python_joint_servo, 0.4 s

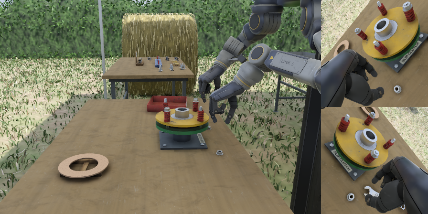R joints 70 56 -119 139 17 -77 55, 320 -115 134, 0 0 -100, 94 35 0, 14, tips 15 26 124, 15 68 126, 6 43 74, -10 40 66, -21 39 59. L joints 75 57 -120 137 18 -72 52, 327 128 127, 0 0 -100, -94 33 0, 13, tips 15 -27 124, 15 -67 125, 7 -43 73, -10 -41 65, -21 -39 59. Torso joints 641. Base. Camera 551 992 424, -2 -96 -28, -100 3 -1
right.servo_j([1.229, 0.976, -2.078, 2.418, 0.300, -1.336, 0.952])
right.gripper.move(0.014)
right.move_thumb(0.015, 0.026, 0.124)
right.move_index(0.015, 0.068, 0.126)
right.move_middle(0.006, 0.043, 0.074)
right.move_ring(-0.010, 0.040, 0.066)
right.move_little(-0.021, 0.039, 0.059)
left.servo_j([1.308, 0.990, -2.101, 2.393, 0.311, -1.263, 0.914])
left.gripper.move(0.013)
left.move_thumb(0.015, -0.027, 0.124)
left.move_index(0.015, -0.067, 0.125)
left.move_middle(0.007, -0.043, 0.073)
left.move_ring(-0.010, -0.041, 0.065)
left.move_little(-0.021, -0.039, 0.059)
torso.move(0.641)
base.move(0.000, 0.000, 0.000)

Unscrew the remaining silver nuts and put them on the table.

right.servo_j([0.773, 0.983, -1.581, 2.295, 0.533, -1.606, 0.982])
right.move_index(0.015, 0.068, 0.125)
right.move_middle(0.006, 0.044, 0.074)
right.move_ring(-0.010, 0.040, 0.065)
right.move_little(-0.021, 0.040, 0.059)
left.servo_j([0.815, 0.923, -1.591, 2.304, 0.399, -1.771, 1.170])
left.gripper.move(0.014)
left.move_thumb(0.016, -0.027, 0.124)
left.move_middle(0.007, -0.043, 0.074)
left.move_ring(-0.010, -0.040, 0.066)
